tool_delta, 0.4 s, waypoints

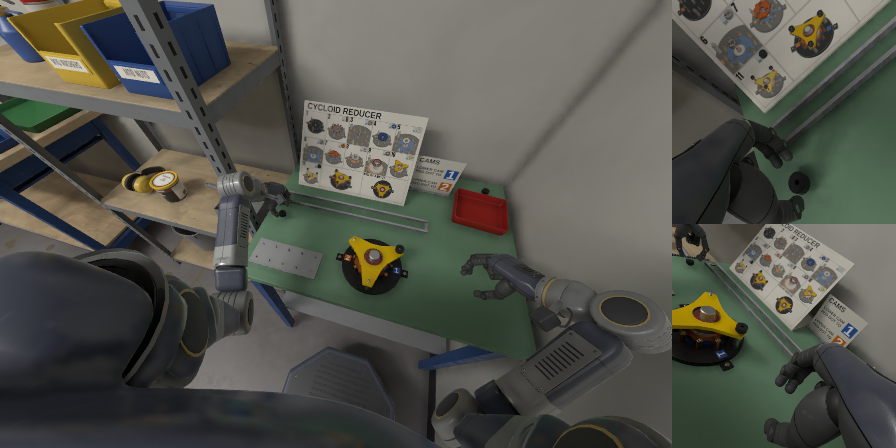R 329 516 203, -24 97 11, -22 -16 96, 36, tips 15 21 124, 23 73 125, 6 72 125, -10 40 66, -22 39 59. L -194 607 508, 0 100 0, -37 0 -93, 40, tips 15 -20 124, 24 -74 125, 6 -74 125, -10 -40 66, -21 -39 60. Base. Head 16 54. Camera 643, 0 81 59, 100 0 0

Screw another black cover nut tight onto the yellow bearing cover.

R500500500500500500499t499500500m500500500r500500499l500500500 L504503521500500500501t500500500i500500500m500500500r500500500l501500500 B500500500
